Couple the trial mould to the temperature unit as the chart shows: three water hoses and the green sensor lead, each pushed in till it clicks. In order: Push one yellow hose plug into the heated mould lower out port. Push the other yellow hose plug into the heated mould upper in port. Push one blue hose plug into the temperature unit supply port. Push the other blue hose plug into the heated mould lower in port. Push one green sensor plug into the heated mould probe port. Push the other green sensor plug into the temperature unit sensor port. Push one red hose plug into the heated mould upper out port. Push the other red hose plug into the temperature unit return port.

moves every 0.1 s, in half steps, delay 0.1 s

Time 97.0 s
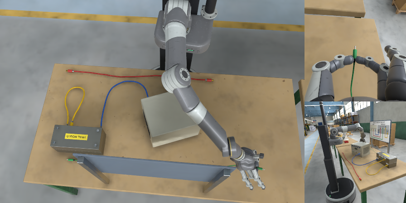C566 R621864322565572476474492404004t500484659i530594676m500511661r470595676e516761397

R444428535509524495500t500512492m500481488
R442430531506524494500t500513491m500479486
R440436528506524494500t500515491m500477485
R433444527505522497500t500515490m500476484
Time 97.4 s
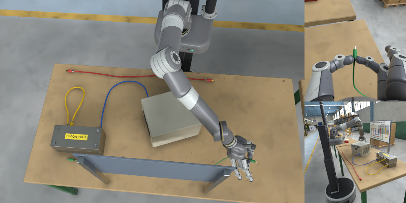C566 R608848329563570467455497411004t500484659i530595676m500511661r470595676e506740404

R427450526503522498500
R422458525501522497500
R418464522501520497500
R414468520501520497500
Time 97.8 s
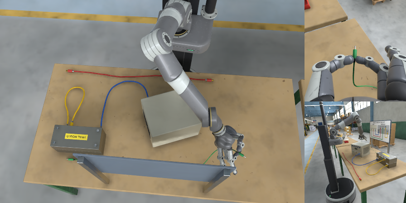C566 R591839334557570457441499420004t500484659i530594676m500511661r470595676e496725414

R412470519498520497500
R413470521498520497500
R413470521499520498500
R412472519499520498500
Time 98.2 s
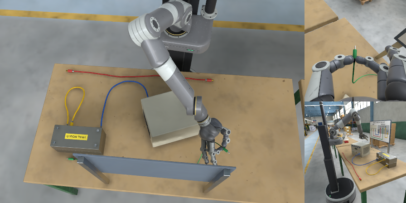C566 R571832339551568447428500430004t500484659i530594676m500511661r470595676e486716426

R412474516499520498500
R410478513499520498500
R408482509500520500500e472476551
R408488505500518500500e474482547
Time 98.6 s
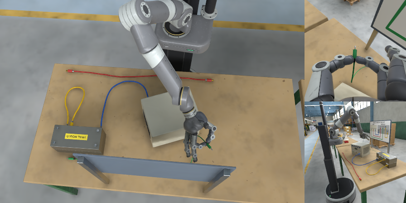C566 R551827342543567439418500442004t500484659i530594676m500511661r470595676e478710438

R408492500500518500500
R404496498500520500500t500514491m500478486
R403496496500520500500t500511493i500498501m500483490r500497501
R404496498500518500500t500508495i500497501m500488493r500497502
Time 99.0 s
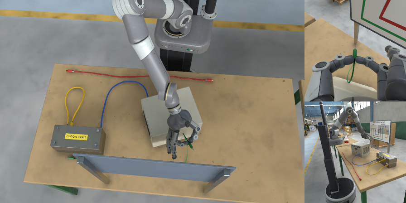C566 R530826342534567434411500455004t500484659i530594677m500511661r470594676e471708447

R405496500500518500500i500499501r500499501
R405496500500520500500
R406496501500520500500i500501499r500501499
R408498509501518502500
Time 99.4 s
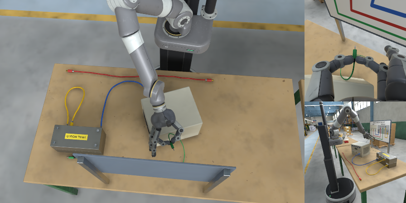C566 R509825342524567430405500468004t500484659i530593677m500511661r470593677e466708455

R410502515501516502500
R410504524500516500500
R412506532500516500500
R414508538503516501500
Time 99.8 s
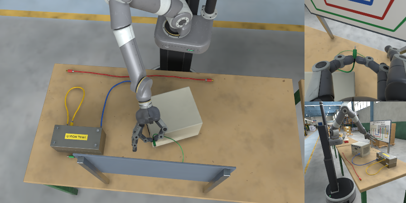C566 R488825347515567427402500480004t500484659i530593676m500511661r470594676e461708464

R416508542503514501500
R417508544503514501500
R417510544503514501500
R416510542501514502500
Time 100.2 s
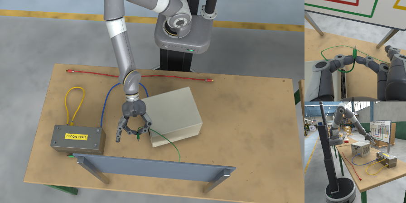C566 R470827357507569428400500491004t500484659i530594676m500511661r470594676e456709475

R417510544501514502500
R418512545502512503500
R420516546502512503500
R422522550501510506500
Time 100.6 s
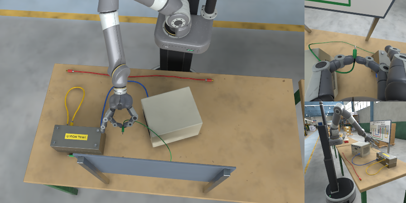C566 R451830366499569428400498500004t500484659i530594676m500511661r470594676e453711485

R424526553502508508500
R425528555503506510500
R429530553504506511500
R430532554503506512500
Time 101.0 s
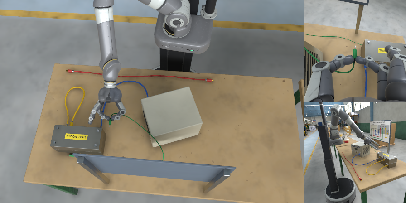C566 R435837378490571430401491505004t500484659i530594676m500511661r470594676e449714492

R430532554502506511500
R428534555503504510500t500509494i500501500m500487492r500501500
R428534551504504511500t500508495m500488493e485520522
R426540543504504514500e483524510
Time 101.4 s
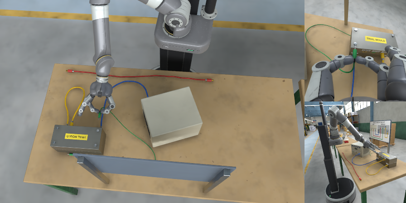C566 R419844390482571432402483508004t500484659i530595676m500511661r470595676e445719500

R424544532504502514500t500509494m500486491e479530503
R425548523505500513500m500487492
R429550513506500515500t500510494m500485491
R440550500506500515500t500512493m500483489
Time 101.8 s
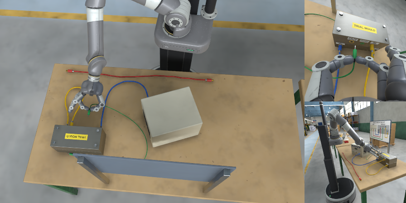C566 R402855396475571434404472507004t500484659i530595676m500511661r470595676e440728499

R452546489504500511500t500513491m500481487
R466538481502500508500t500514490m500479485
R477530476501500506500t500516490m500477484
R489520474
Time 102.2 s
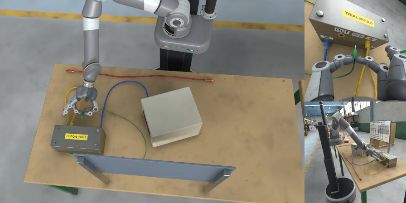C566 R394863392471570435406466506004t500484659i530595676m500511661r470595676e436736492

R498514476
R500508484t500514490i500499500m500478485r500499500
R500504488t500511493i500497501m500483490r500497501
R500502496t500508495m500488493
